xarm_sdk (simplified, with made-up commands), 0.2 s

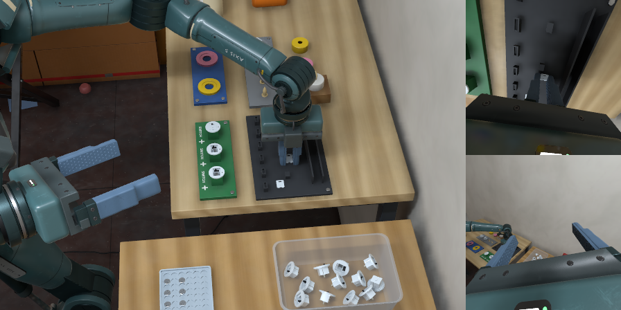R 401 -185 1280, 81 58 -7, 56 -74 37, 110. L 580 250 820, -1 0 -100, 99 13 -1, 14. Base. Camera 592 -748 1946, -8 66 -75, 100 9 -3
right.set_servo_cartesian([401.3, -185.0, 1280.4, 100.6, -67.7, 116.1])
right.set_gripper_position(850)
left.set_servo_cartesian([579.6, 249.5, 820.4, -179.5, -0.2, 97.7])
left.set_gripper_position(106)
base.move(0.0, 0.0, 0.0)

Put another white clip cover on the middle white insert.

left.set_servo_cartesian([579.3, 247.4, 820.4, -179.6, -0.2, 97.7])
left.set_gripper_position(222)
base.move(0.1, 0.0, 0.0)
